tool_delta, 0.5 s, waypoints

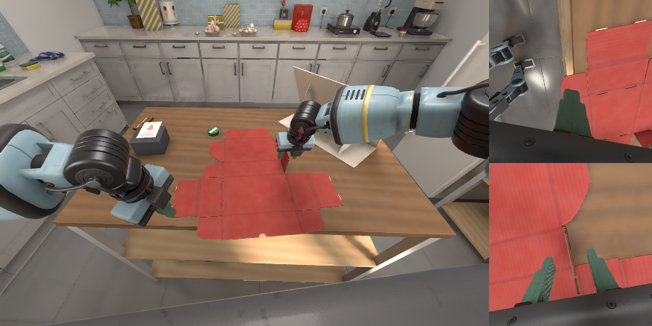R 158 459 479, -3 95 31, 100 1 7, 44. L -181 395 216, 17 98 12, 31 -17 94, 0. Base. Head -7 46. Camera 534, 0 72 69, 100 0 0

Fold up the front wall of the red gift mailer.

R444449468504499489546 L397500558511500468500 B500501500 E498498
